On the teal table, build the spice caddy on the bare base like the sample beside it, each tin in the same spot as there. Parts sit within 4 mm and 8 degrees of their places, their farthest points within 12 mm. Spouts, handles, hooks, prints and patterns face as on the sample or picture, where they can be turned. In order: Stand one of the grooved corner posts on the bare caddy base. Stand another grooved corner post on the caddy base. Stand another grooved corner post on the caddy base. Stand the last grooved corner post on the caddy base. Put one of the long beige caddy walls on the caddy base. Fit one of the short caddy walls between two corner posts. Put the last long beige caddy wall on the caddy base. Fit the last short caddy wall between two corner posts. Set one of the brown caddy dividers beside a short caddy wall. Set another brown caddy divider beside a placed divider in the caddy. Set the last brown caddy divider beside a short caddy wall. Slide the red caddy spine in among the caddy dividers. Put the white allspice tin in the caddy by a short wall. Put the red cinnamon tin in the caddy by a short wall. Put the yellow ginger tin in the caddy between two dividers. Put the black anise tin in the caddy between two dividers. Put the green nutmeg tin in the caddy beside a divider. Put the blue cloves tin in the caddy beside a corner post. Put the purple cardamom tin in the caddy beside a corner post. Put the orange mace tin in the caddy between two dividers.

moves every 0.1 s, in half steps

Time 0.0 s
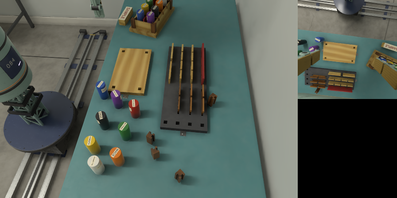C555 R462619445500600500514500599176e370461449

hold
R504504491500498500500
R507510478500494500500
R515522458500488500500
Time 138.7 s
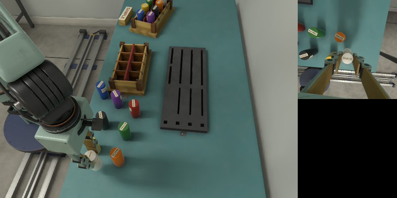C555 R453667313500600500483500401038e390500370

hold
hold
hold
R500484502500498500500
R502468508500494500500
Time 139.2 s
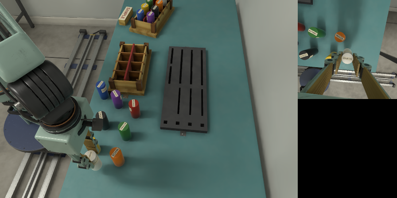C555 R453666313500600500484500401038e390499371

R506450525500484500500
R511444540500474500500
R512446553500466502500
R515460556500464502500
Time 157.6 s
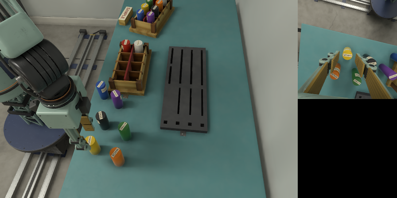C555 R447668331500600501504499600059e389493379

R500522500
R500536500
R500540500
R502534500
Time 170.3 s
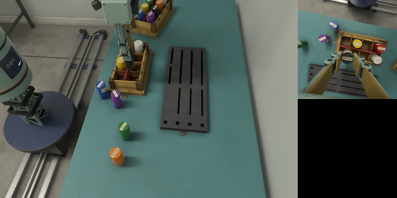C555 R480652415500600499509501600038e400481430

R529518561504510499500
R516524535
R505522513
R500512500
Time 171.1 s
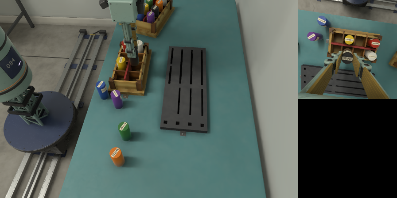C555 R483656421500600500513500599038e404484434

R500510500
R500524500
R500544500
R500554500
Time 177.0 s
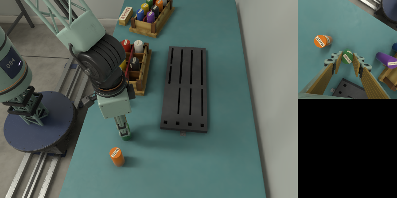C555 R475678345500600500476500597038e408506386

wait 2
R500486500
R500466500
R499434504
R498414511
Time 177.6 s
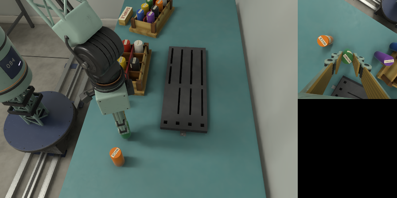C555 R475671345500600500476500597038e405501388

R498412535500496502500
R498426562500492502500
R498450587500488502500
R495466602500486502500
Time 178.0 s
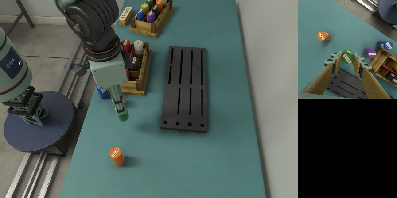C555 R475655357501600499471501596038e398490398

R495480610502486501500
R495484610502486501500
R495484610504486501500
R495484610505486503500
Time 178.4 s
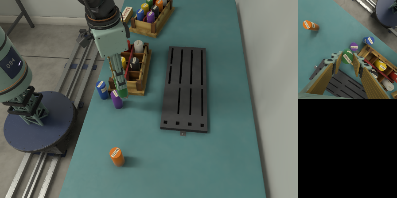C555 R473651380501600498461502592038e396482413

R495484610505486503500
R495486612504486501500
R495484610504486501500
R493484610502486501500
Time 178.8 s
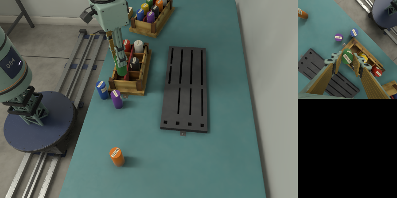C555 R472647404501600499452501588038e393477426

R495484610502484501500
R495488610504484501500
R496502606504486501500
R495518595504488501500
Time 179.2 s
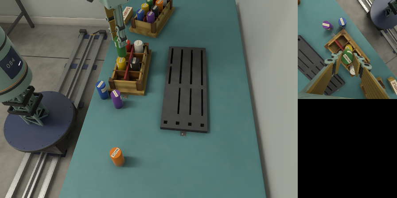C555 R470645427500600498442502582038e391474439

R498538570504492501500
R499554541
R500550516504498501500
R499534504
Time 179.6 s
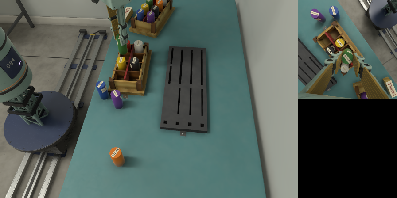C555 R470654437499600499439500579038e397478444

R500514500
hold
hold
hold
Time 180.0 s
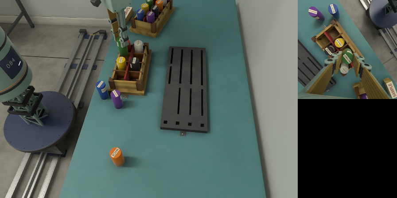C555 R470656437500600500439500579038e398478443

R500510500
R500524500
R500542500
R500554500
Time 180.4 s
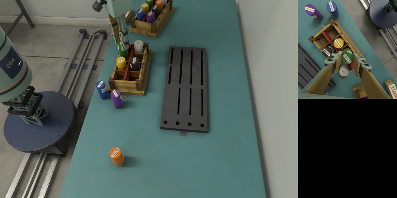C555 R470663437499600500439500579038e401481443

R502556500
R500552500
R498538500
R498524500
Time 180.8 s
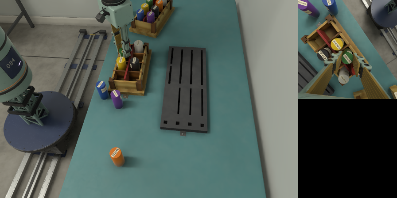C555 R470673437499600500439500579038e409487443

R500510500
R500504500500500498513
hold
R500502500500500500500
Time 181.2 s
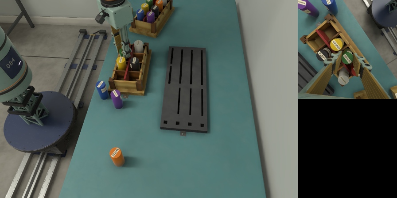C555 R470673437500600500439500579046e409487443

hold
hold
hold
hold
hold
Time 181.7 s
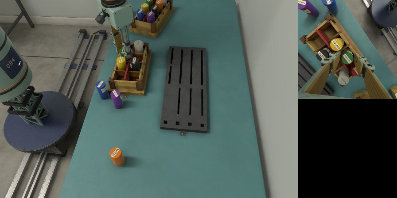C555 R470673437500600500439500579051e409488442

R500486500
R500470500
R500452500
R499446496
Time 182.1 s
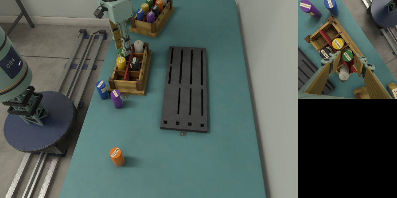C555 R470666437500600500439500579051e405484443

R490456482500498500500
R479474464500494502508
R469496437500492502500
R460510415500490500500
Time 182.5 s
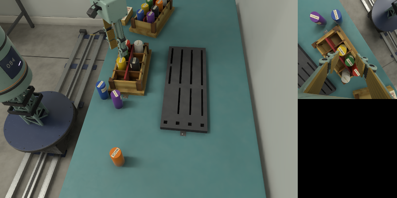C555 R465662427500600500435500576059e399480438

R452516407500488500500
R452518407500488502500
R454518406499488502500
R452520408498488500500
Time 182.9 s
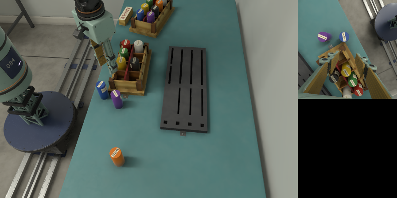C555 R455666407500600502429499570059e397480425

R459516421496490501500
R467514436496492501500
R477510456496494501500
R485506473
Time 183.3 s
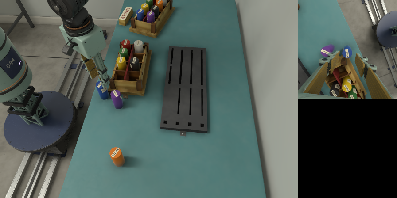C555 R449668395501600501425500566059e395481415

R495502489497498503500
hold
R500500500
hold
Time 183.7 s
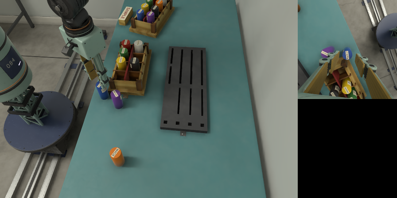C555 R448668394500600500424500565059e395481415

R500502500
R500510500
R500520500
R500534500
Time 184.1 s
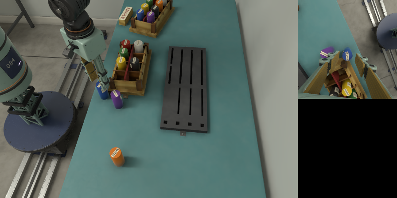C555 R448671394500600500425500566059e396482414

R500542500
R500536500
R500520500
R500508500
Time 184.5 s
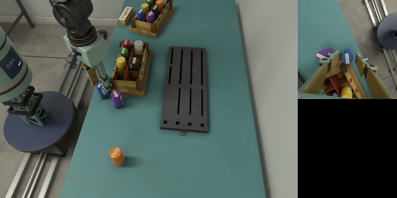C555 R448678394499600500425499566059e401487412

hold
hold
R500500500500500498475
hold
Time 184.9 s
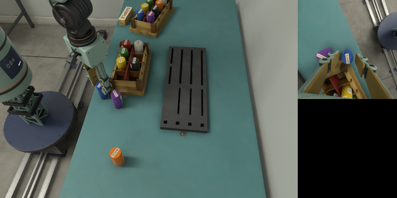C555 R448678394500600500424500566058e401487412

R498500500500500500500
hold
hold
hold
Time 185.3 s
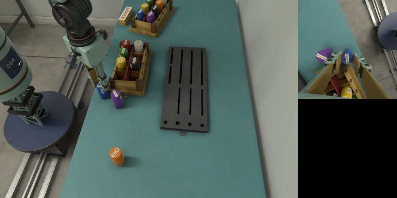C555 R448678394500600500424500566038e401487412

hold
R500500500500500500494
hold
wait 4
R500484500
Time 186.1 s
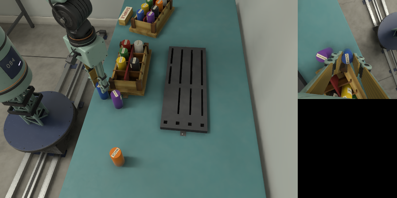C555 R448678394500600500424500566038e401487412

R500464500
R500432502500504500500
R502414501500508500500
R505418505500518502500
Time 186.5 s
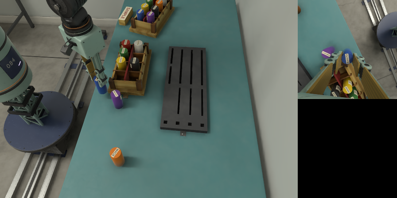C555 R448665394501600500426501568038e392479416

R510440506500530502500
R512466506500538502500
R508480506502540501500
R510492506502540500500
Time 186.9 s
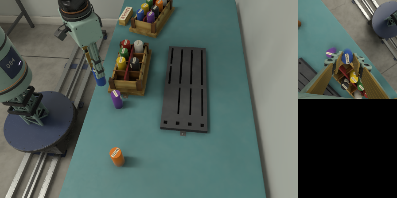C555 R450656395500600500446500584038e387474419

R510494508500538500500
R510496508500538500500
R508498508500538500500
R508500506500540500500
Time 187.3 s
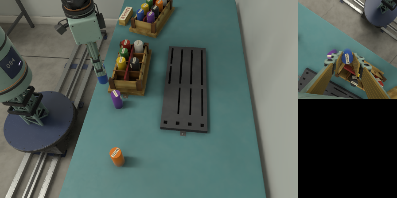C555 R452655397500600500473500596038e388475420

R508498508500538498500
R510496508500538498500
R508496508500538500500
R510498506502538500500
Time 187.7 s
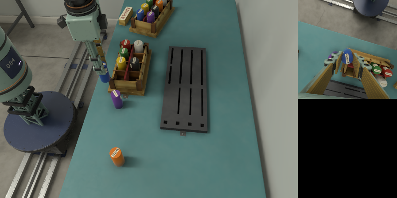C555 R454655399500600500502500600038e388475422

R510498506502538500500
R510498506502540500500
R510498508500540500500
R510498508500538500500
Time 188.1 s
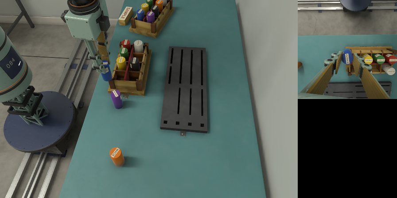C555 R456654400500600500531500595038e389475422

R508498508500538500500
R508498506500540500500
R508498506500538500500
R508498508500538500500
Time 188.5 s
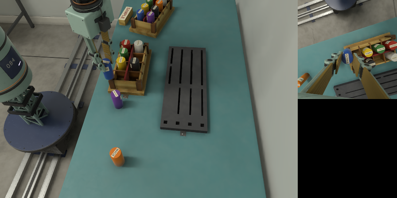C555 R458654402500600500557500582038e390475423

R508498508500538500500
R510496508500540500500
R510498506500538500500
R510498506500538500500
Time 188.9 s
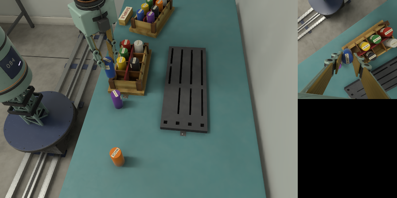C555 R460653403500600500579500562038e390476424

R510498506501538498500
R508496508501540498500
R508498508500540500500
R508498508500538500500
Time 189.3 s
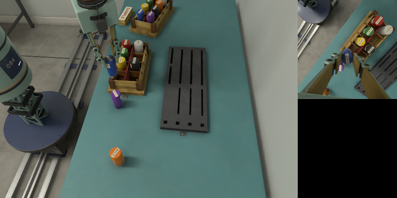C555 R462653405500600500593500536038e391476425

R510498506500538500500
R508498506500538500500
R510498508500540500500
R510498508500540500500
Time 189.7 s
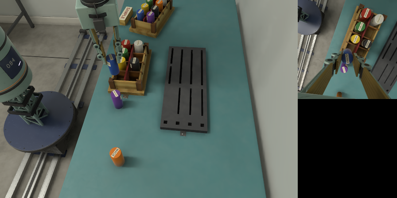C555 R463652406500600500600500507038e392476426

R508496508500538500500
R508498508500538500500
R508498506502538500500
R510506506501536498500
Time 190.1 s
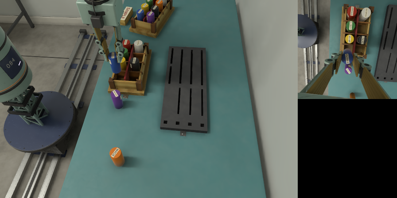C555 R465652408500600500598500478038e393476427

R508514506500532498500
R505520505500522500500
R502520501
R500514500
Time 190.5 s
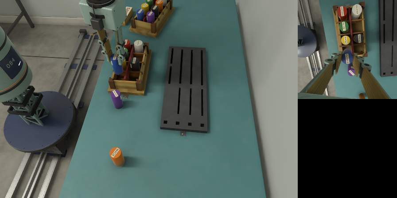C555 R467655409500600500593500462038e395478427

hold
hold
hold
R500510500
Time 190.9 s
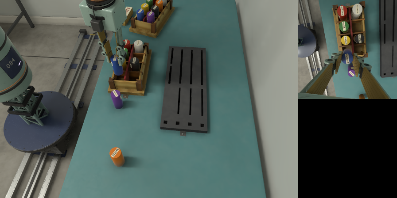C555 R466656409500600500593500463038e396479427

R500524500500502500500
R502542500
R500554500
R500556500
